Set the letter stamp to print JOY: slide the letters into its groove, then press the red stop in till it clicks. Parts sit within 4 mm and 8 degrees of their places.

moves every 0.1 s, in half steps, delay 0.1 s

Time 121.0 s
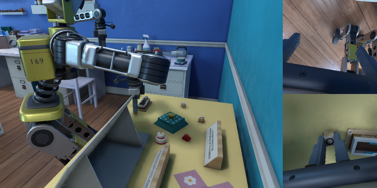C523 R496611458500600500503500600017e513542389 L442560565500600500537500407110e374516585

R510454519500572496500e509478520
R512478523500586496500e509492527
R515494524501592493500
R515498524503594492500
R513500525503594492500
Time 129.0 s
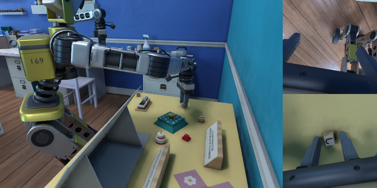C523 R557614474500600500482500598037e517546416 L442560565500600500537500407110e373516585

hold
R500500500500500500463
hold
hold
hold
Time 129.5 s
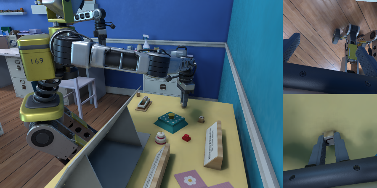C523 R557614474500600500482500598017e517546416 L442560565500600500537500407110e373516585

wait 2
R500492500
R498480501
R496456500500506500500
R487438499500516500500
R467428499499536498500
R448430496498558496500
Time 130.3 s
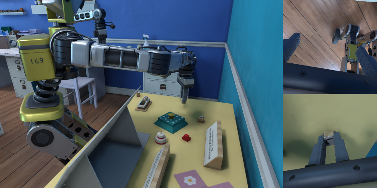C523 R555603474500600500491500600017e517540412 L442560565500600500537500407110e373516585

R436444497500574496500e500468465
R429462497500582496500
R424482495500584496500
R424496495502586495500
R424502495504586494500
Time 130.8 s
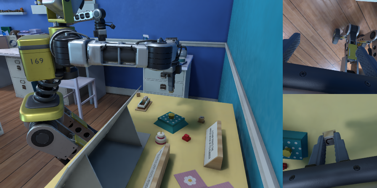C523 R536592473506600498559498581017e517536403 L442560565500600500537500407110e374516585

R425502497504586494500
R425508497505586496500e499504498
R427516496505586496500
R427528496506584493500
R429538496506580493500
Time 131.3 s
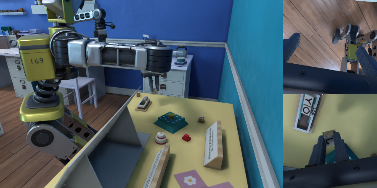C523 R516595472510599497599491513017e516539402 L442560565500600500537500407110e374516585

R442542496507568495500
R458538498505550496500
R476528499504528498500
R491516499502510499500
hold
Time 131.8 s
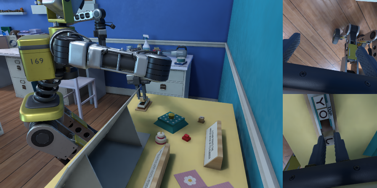C523 R504604472512599496594487467017e516546404 L442560565500600500537500407110e374516585

hold
R501500502
hold
hold
R502504499
R502510499
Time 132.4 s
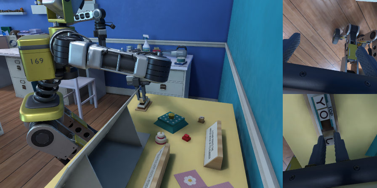C523 R504605472512599496594487467017e516546404 L442560565500600500537500407110e374516585

R500510500
R498508501
R496510502
R496510502501500502500
R500508500503500507500
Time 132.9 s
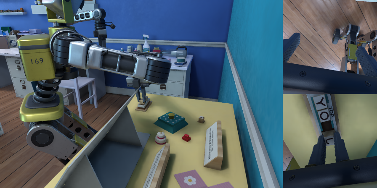C523 R503607472512599496594487467017e516547405 L442560565500600500537500407110e374516585

R502508499504500514500
R502508499504500516500
R503508501505500513500
R502508499504500509500
R500506500
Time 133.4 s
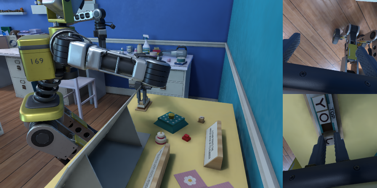C523 R504610472501600500594499467017e515549401 L442560565500600500537500407110e373516585

R500504500
hold
R500504500
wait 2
R501504502
R502504504
R505502511
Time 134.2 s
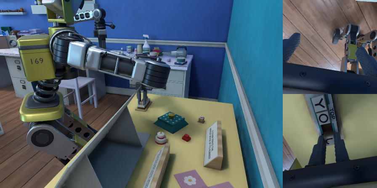C523 R504610472500600500594500467017e515549401 L442560565500600500537500407110e374516585

R505502517e505492517
R507502521e505494522
R507502521
R504502516
R504502509
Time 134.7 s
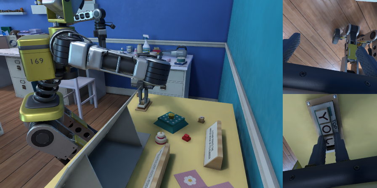C523 R506610477500600500594500467017e516548406 L442560565500600500537500407110e374516585

hold
R501502502500500500520
hold
hold
hold
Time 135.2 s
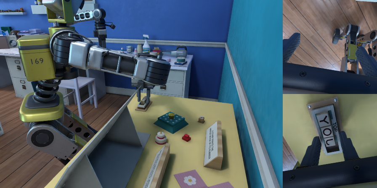C523 R506610477500600500594500467037e516549406 L442560565500600500537500407110e374516585

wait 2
R500492500
R501480497
R505460491500502500500
R512440482500504500500
R526432454500510500500
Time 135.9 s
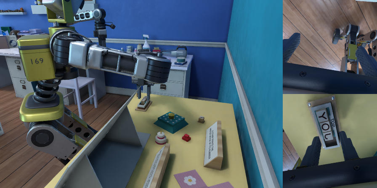C523 R507602475500600500594500466037e516545404 L442560565500600500537500407110e374516585

R544436425500516500500
R553456406500518500500
R558476397500520500500
R561490394500522500500e458482405
R561496394500522500500
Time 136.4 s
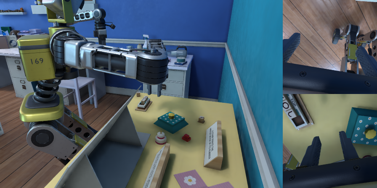C523 R521591450500600501586500449037e508538379 L442560565500600500537500407110e373516585

R561500394498522501500
R559504393498522501500
R561516394500522500500
R562532395499522498500
R557554400497520499500
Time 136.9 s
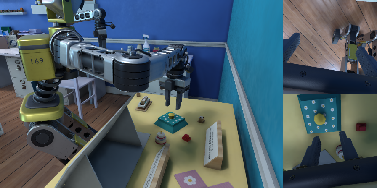C523 R538595421500600500574500433037e496537362 L442560565500600500537500407110e373516585

R551566411500518500500
R534554438500512500500
R518532466499506498500
R508512488
hold
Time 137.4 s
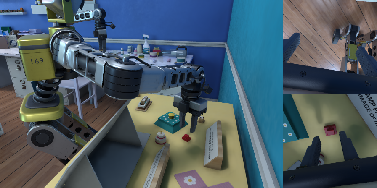C523 R546606406500600500567500426037e492539359 L442560565500600500537500407110e374516585

hold
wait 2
R500504500500502500500
R500510500
R500518500
R500524500500502500500
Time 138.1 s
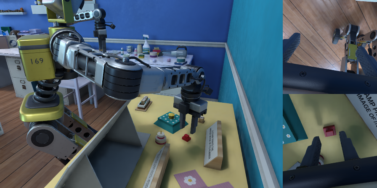C523 R546608406500600500566500425037e493540360 L442560565500600500537500407110e374516585

R500528500
R498528501e503500503
R498520501
R500510500
hold
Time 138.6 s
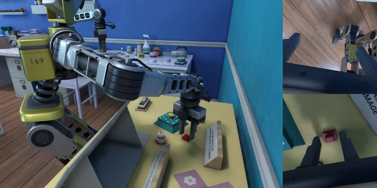C523 R546614406500600500566500425037e493540360 L442560565500600500537500407110e374517585

R500502500
R500500500500500500463
hold
hold
hold
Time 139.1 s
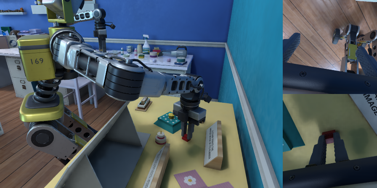C523 R546614406500600500566500425015e493541360 L442560565500600500537500407110e374517585

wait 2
R500488500
R499472503
R494446511500498500500
R483424527500494500500
R461412558501486497500
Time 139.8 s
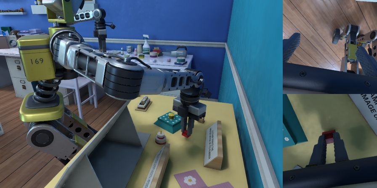C523 R545606408500600500567500425015e493538359 L442560565500600500537500407110e374517585

R442414588503480497500
R432430605502476495500
R428452611502474495500e536492535
R426476612502474495500e545496550
R426494612502476495500e552504565
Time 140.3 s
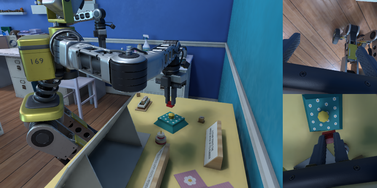C523 R528587433505600502580497441015e500536367 L442560565500600500537500407110e374516585

R427504614502476495500e555506574
R428510611502474495500e555508588
R431526608502474495500e549516601
R436548599502478495500
R454564570503484497500
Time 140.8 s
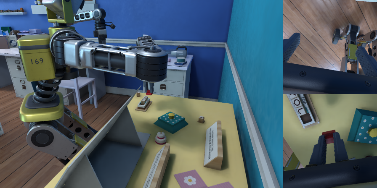C523 R509591464510599505592493461015e514540392 L442560565500600500537500407110e374517585

R475568539501492497500
R491554515
R497534503502498499500
hold
R502504499500500500500
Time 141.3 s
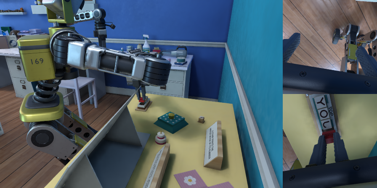C523 R504605471512599507594491467015e514546398 L442560565500600500537500407110e374517585

R502500499
hold
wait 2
R501502502
R502506504
R500510504
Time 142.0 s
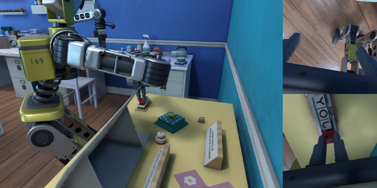C523 R504605471512599506594491466015e514547398 L442560565500600500537500407110e374517585

R501510502
R500508500
R497506497
R497506497497500503500
R500508500496500510500
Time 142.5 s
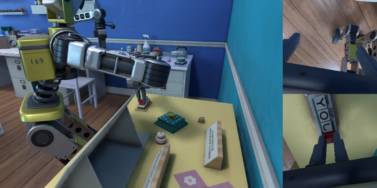C523 R504607472511599506594491466015e514548398 L442560565500600500537500407110e374517585

R503508501493500514500
R501508502493500514500
R501508502494500511500
R501510502496500506500
R500508500
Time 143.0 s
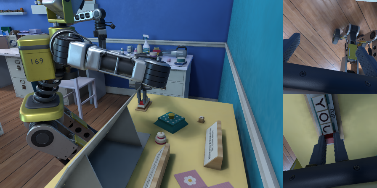C523 R504610472500600500594500467015e515549401 L442560565500600500537500407110e374517585

R500506500
R500500500
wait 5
R500502500
R500508500
R500512500
R500516500498500501500
R500522500
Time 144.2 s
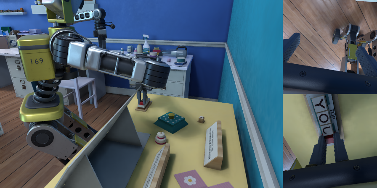C523 R504610472500600500594500467015e515549401 L442560565500600500537500407110e374517585

R500526500499500503500
R500530500
R500534500
R500540500
R500544500
R503502501
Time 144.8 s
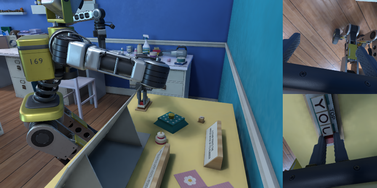C523 R504610472500600500594500467015e515549401 L441560565500600500537500407110e374517585

R500502500
hold
hold
hold
hold
R500502500498500501520
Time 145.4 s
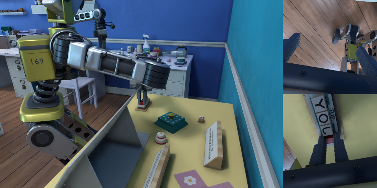C523 R504610472500600500594500467015e515549401 L442560565500600500537500407110e374517585

hold
R498502501
hold
hold
R500494500
R500484500
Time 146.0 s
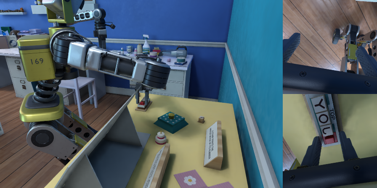C523 R504610472499600499594500466036e515549401 L442560565500600500537500407110e374517585

R500462500
R500442500
R500432500
R500432500
R500448500
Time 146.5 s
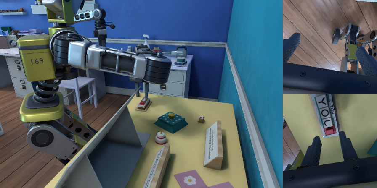C523 R504597472499600499594500467035e516543401 L442560565500600500537500407110e374517585

R500468500
R500486500
hold
R500500500
hold
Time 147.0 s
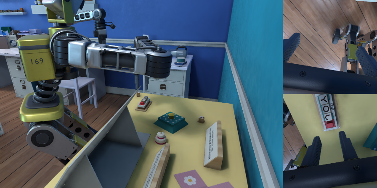C523 R504590472499600499594500467035e516541401 L442560565500600500537500407110e374517585

hold
hold
hold
hold
hold
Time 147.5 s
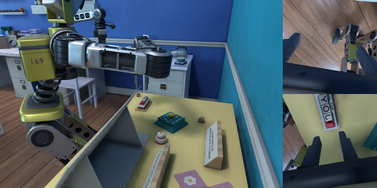C523 R504590472499600499594500467035e516541401 L442560565500600500537500407110e374517585

hold
hold
hold
hold
hold
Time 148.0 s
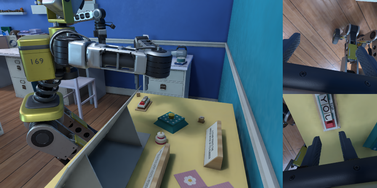C523 R504590472499600499594500467035e516541401 L442560565500600500537500407110e374517585

done
